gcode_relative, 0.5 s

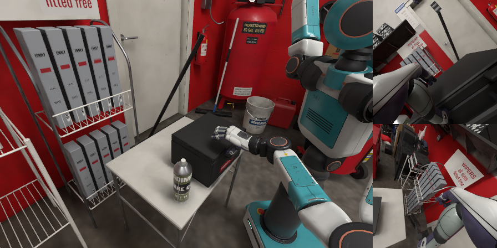R 425 -457 1303, 0 0 -100, 100 0 0, 93, tips 15 -10 122, 21 103 119, 4 105 123, -13 105 119, -28 101 98. L 395 -77 781, 41 -46 -79, -53 59 -61, 69, tips 15 -3 121, 21 -87 123, 4 -87 123, -12 -87 120, -28 -88 105. Camera 631 474 1237, -13 -83 -55, -99 12 5

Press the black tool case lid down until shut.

T1 G91 G1 X-0.2 Y-0.1 Z-0.3
T2 G91 G1 X-6.6 Y7.9 Z-10.5 A11.5 B9.7 C1.1 S64.6
T2 M100 (thumb) -0.1 -3.8 1.0
